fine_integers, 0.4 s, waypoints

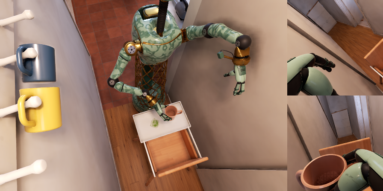R 462 -49 946, 29 83 -48, 95 -32 1, 71, tips 11 -3 105, 17 82 106, 3 80 105. L 502 185 1281, 0 0 -100, -100 0 0, 81, tips 13 10 103, 18 -89 104, 3 -90 105. Camera 717 -321 1974, -37 13 -92, 30 95 2
46230,-4923,94561,-18567,-13385,-11196,7126,1140,-259,10526,1709,8250,10610,288,8006,10501,50185,18506,128148,22199,-22203,-47,8060,1268,1031,10332,1784,-8902,10427,347,-8951,10525

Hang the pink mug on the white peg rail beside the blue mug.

52732,-13814,103755,-20037,-9534,-14470,5609,1398,3245,10478,1659,6216,10815,322,6491,10336,50213,18460,128178,22208,-22208,-54,8060,1268,1031,10332,1785,-8902,10427,347,-8951,10525
